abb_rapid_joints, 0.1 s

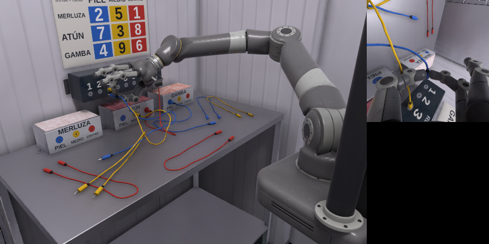R joints 37 63 82 88 -26 50 -90, 680 320 173, 9 86 -51, -21 52 83, 4, tips 0 -15 159, 30 94 176, 0 12 161, -30 94 176. Torso joints 680. Base. Camera -266 682 475, 76 -52 -39, -58 -82 -2
MoveAbsJ [37.4,63.2,82.2,87.5,-26.0,49.7,-90.5], vmax, fine, tool0;
g_MoveTo 3.7;
Set_thumb [0.0,-15.0,158.6];
Set_index [30.3,94.5,176.1];
Set_middle [0.0,12.0,161.2];
Set_ring [-30.3,94.3,176.4];
Set_torso [680.0];
Set_base [0.0,0.0,0.0];

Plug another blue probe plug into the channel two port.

MoveAbsJ [39.2,66.4,82.7,90.3,-21.7,38.3,-84.4], vmax, fine, tool0;
g_MoveTo 0.0;
Set_thumb [0.0,1.8,147.5];
Set_index [30.3,94.8,176.0];
Set_middle [0.0,-14.1,142.2];
Set_ring [-30.3,94.4,176.6];
